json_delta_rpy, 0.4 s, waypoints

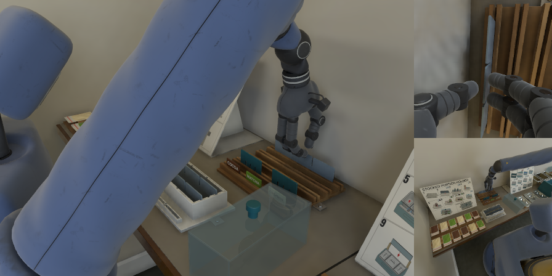R 688 186 72, 25 9 -97, -92 -31 -26, 12, tips 0 -18 176, 15 16 178, -15 17 178. Base. Camera 234 -607 518, 23 87 -44, 97 -25 -1

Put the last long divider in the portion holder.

{"arm": {"position": {"x": -0.3, "y": 0.7, "z": -21.2}, "grip": 0.01, "thumb": {"thumb_x": 0.0, "thumb_y": 5.0, "thumb_z": 0.0}, "index": {"index_x": 0.0, "index_y": -5.0, "index_z": 0.0}, "middle": {"middle_x": 0.0, "middle_y": -5.0, "middle_z": 0.0}}}
